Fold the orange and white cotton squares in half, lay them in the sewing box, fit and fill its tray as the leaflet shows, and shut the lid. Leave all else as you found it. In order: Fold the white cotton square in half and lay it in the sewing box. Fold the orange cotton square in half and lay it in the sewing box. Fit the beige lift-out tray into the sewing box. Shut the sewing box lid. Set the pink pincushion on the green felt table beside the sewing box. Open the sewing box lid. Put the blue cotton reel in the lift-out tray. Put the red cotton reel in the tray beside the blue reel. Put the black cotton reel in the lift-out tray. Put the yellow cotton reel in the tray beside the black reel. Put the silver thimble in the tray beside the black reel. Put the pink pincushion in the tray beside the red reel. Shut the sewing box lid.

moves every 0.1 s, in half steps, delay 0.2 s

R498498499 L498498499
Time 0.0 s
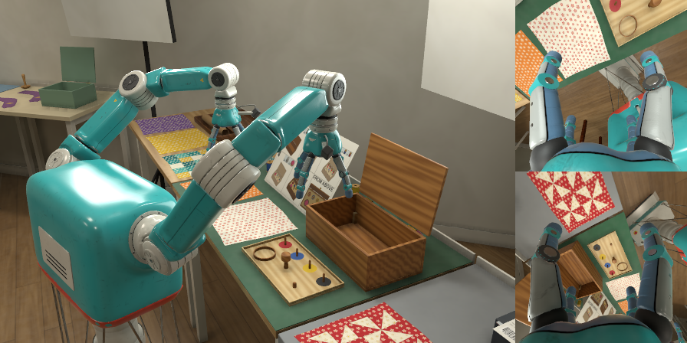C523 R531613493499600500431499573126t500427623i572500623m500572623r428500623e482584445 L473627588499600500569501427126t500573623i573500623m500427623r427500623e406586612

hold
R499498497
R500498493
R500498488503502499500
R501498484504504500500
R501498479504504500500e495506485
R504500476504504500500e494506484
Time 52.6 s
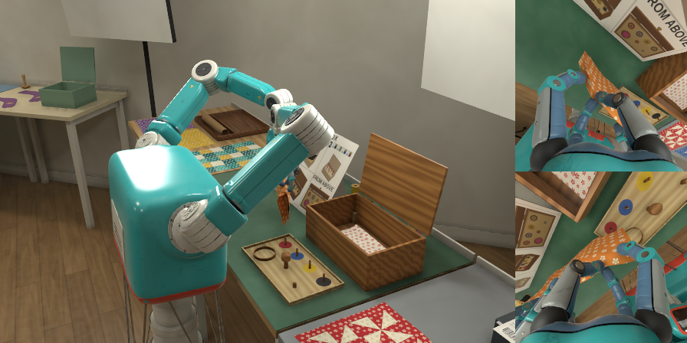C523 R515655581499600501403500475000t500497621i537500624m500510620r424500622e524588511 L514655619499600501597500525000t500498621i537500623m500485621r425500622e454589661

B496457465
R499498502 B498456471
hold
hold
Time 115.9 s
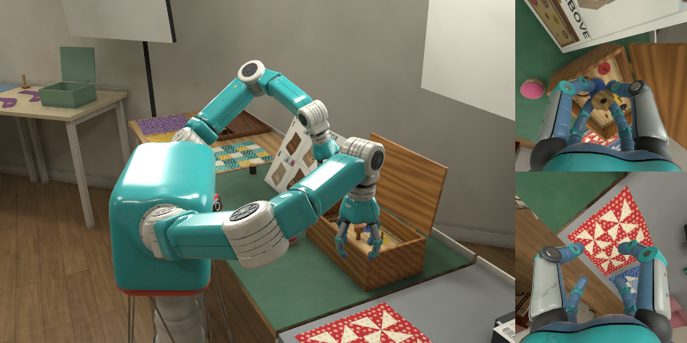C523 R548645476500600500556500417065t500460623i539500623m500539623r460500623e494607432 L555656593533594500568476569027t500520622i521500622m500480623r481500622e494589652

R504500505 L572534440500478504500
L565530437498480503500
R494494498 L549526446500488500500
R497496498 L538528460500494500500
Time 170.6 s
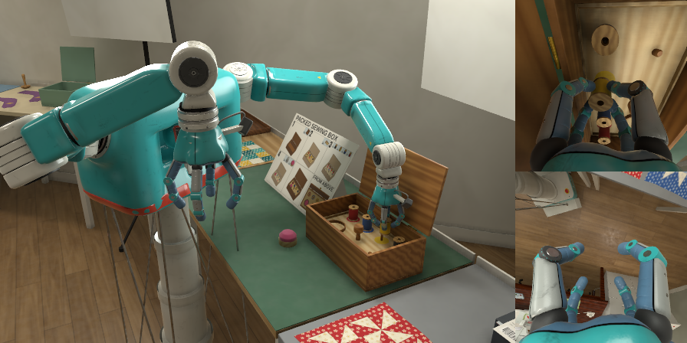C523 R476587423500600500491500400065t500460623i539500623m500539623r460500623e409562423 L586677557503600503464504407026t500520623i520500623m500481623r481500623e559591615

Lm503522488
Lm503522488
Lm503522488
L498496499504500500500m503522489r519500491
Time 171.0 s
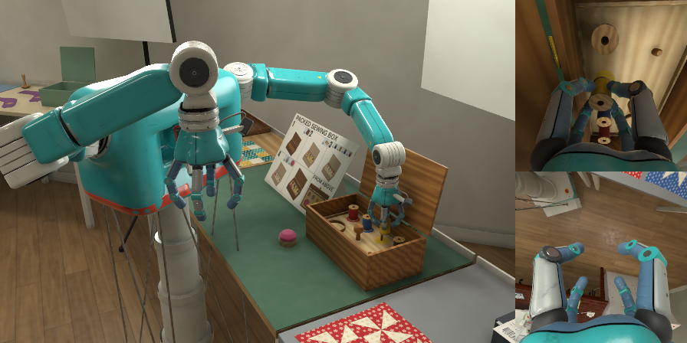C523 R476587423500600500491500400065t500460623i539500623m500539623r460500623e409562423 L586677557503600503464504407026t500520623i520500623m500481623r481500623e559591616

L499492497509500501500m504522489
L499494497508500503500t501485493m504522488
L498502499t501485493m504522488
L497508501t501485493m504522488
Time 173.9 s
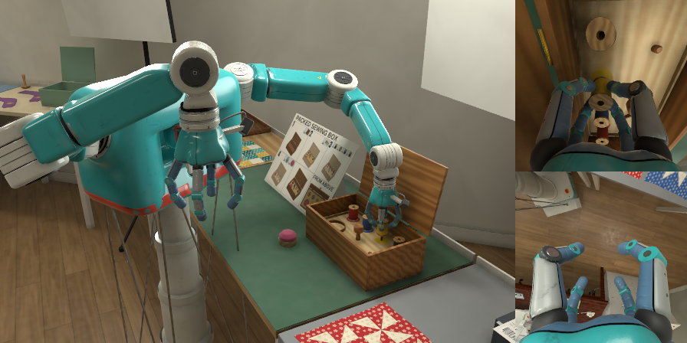C523 R476587423500600500491500400065t500460623i539500623m500539623r460500623e409562423 L584679558503600503464504407026t500520623i520500623m500481623r481500623e559592616

L497508501t501485493m504522488
L499508502t501485493i482500492m504522488
L500508500t501485492m504522488
L500508500t501485492m504522488
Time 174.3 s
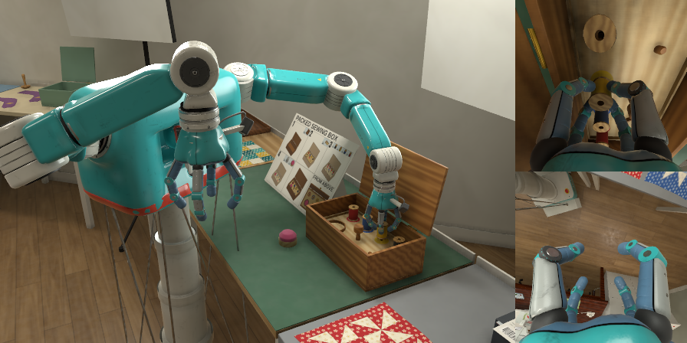C523 R476587423500600500491500400065t500460623i539500623m500539623r460500623e409562423 L584681558503600503464504407026t500520623i520500623m500481623r481500623e559593616

L499510502t501485492m504522488
L499510502t501485493m504522488
L499508502t501485493m505522488
Lt501485493m505522489r519500491
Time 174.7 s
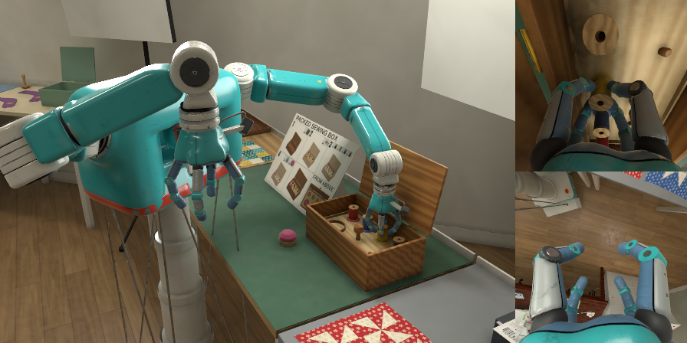C523 R476587423500600500491500400065t500460623i539500623m500539623r460500623e409562423 L584684558503600503464504407026t500520623i520500623m500481623r481500623e559595615

Lt501485493m505521489
Lt501485492m505521489
L499498502t501485492m505521489
Lt501485492m505521489
Lt501485493m505521489
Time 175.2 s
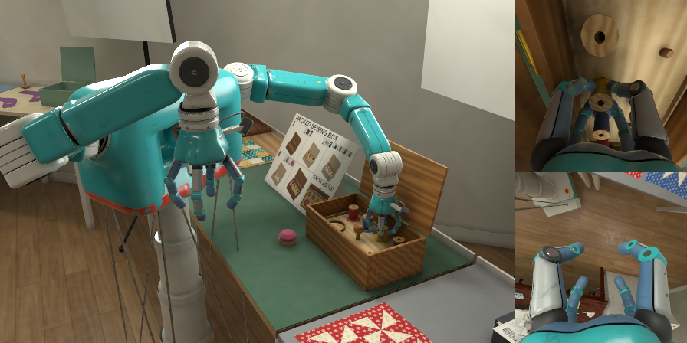C523 R476587424500600500491500400065t500460623i539500623m500539623r460500623e409562423 L584684557503600503464504407026t500520623i520500623m500481622r481500623e559595615

Lt501485493i482501492m505521489r518501491
Lt501485493i482501492m505521489r518501491
Lt501485492m505521489r518501491
Rt500506500i494500500m500494500r506500500 Lt501490496i488500495m503514494r512500495
Rt500512500i488500500m500488500r512500500 Lt500498499i497500499m501504499r503500499
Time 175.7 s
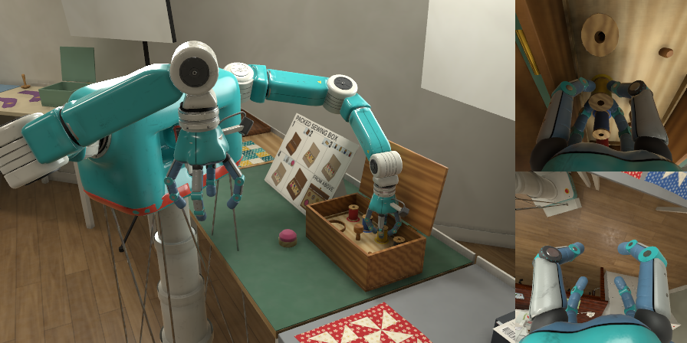C523 R476587424500600500491500400065t500460623i539500623m500539623r460500623e409562423 L584684557503600503464504407026t500520623i520500623m500481622r481500623e559595615

Rt500512500i488500500m500488500r512500500 Lt500501500i501500500m500499500r499500500
Rt500511500i489500500m500489500r512500500 L498500503t500502500i502500500m500498500r498500500
Rt500504499i494500499m500494499r506500499 Lt500503500i503500500m500497500r497500500
Rt500501500i499500500m500499500r501500500 Lt500505500i505500500m500494500r494500500
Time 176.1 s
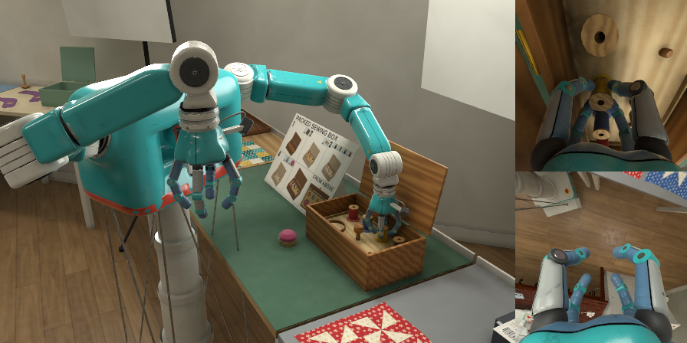C523 R476587423500600500491500400044t500471623i529500623m500529623r470500623e409562423 L584684557503600503464504407029t500522623i522500623m500479623r479500623e559595615

Rt500502499i497500499m500496499r504500499 Lt500507500i507500500m500492500r492500500
Rt500508497i489500496m500488496r512500496 Lt500505500
Rt500500501i500500501m500499500r501500500
Rt500504499i493500498m500493498r507500498
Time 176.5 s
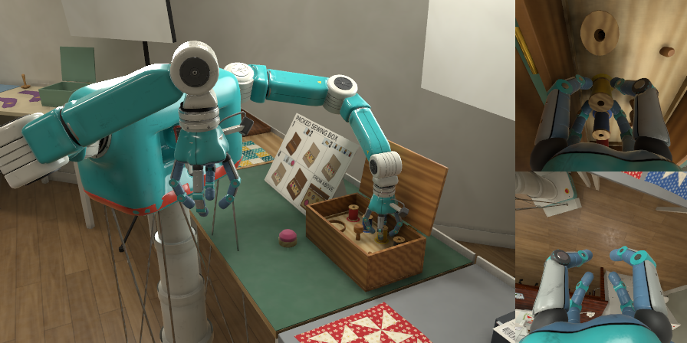C523 R476587423500600500491500400036t500475622i525500622m500525623r475500623e409562423 L584685558503600503464504407041t500528623i527500623m500474623r473500623e559595615

Rt500497502i504500502m500505502r496500502
hold
L500490500
L499472502
L496458502
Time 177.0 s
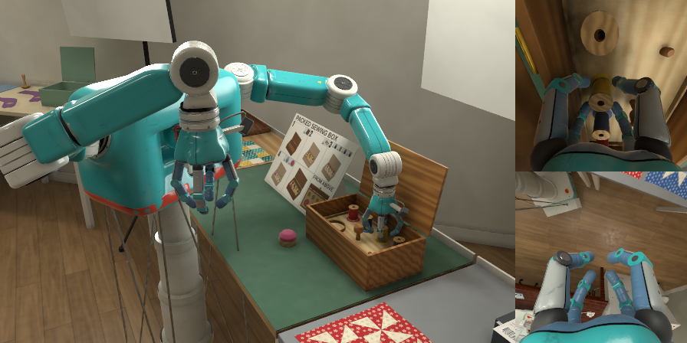C523 R476587423500600500491500400031t500477623i522500622m500521622r479500622e409562423 L584685558503600503464504407045t500529623i529500623m500471623r470500623e559595615

Rr499500500 L492458505
L485464512499500502500
L470466524
L457464534499500502500
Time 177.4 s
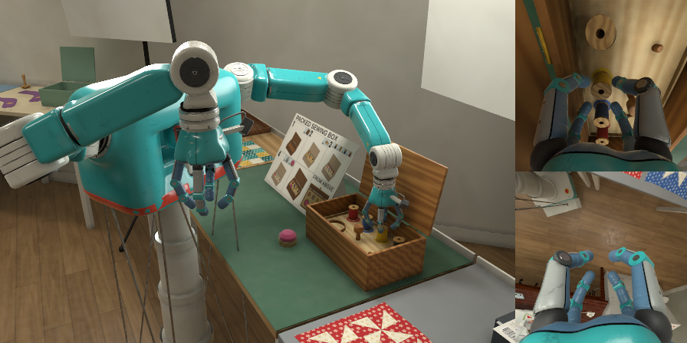C523 R476587423500600500491500400034t500476623i524500623m500524623r477500623e409562423 L584678558503600503464504407045t500529623i529500623m500471623r470500623e559591617

L441458543
L431454551499500502500
L430454552498500503500
L430456552498500503500
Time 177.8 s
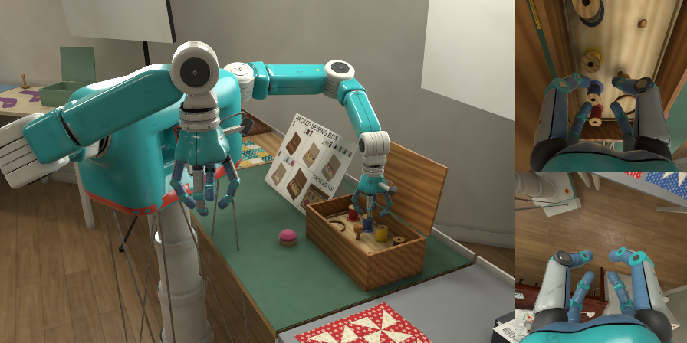C523 R476587423500600500491500400034t500476623i524500623m500524623r476500623e409562423 L575670565502600502464503407045t500529623i529500623m500471623r470500623e558585627

L433458552
L438460548499500502500
L452468538
L465478528499500502500
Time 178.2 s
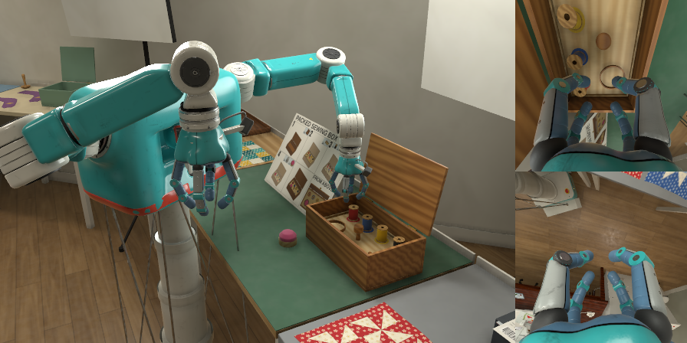C523 R476587424500600500491500400034t500476623i524500623m500524623r476500623e409562423 L562662575501600501464501407045t500529623i529500623m500471623r470500623e553577642

L484490514
hold
hold
hold
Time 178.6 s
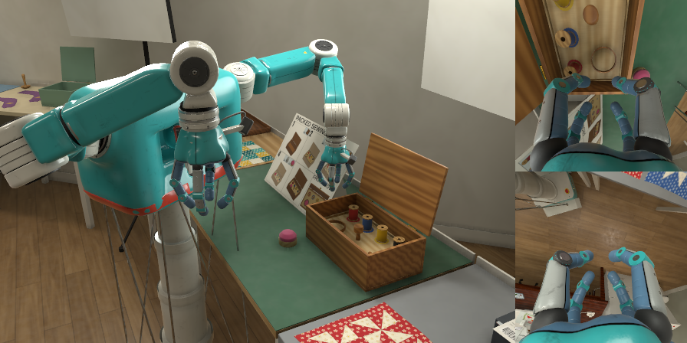C523 R476587424500600500491500400034t500476623i524500623m500524623r476500623e409562423 L552656582500600500464500407045t500529623i529500623m500471623r470500623e549573649

hold
B499500503
B496500509
B493500518
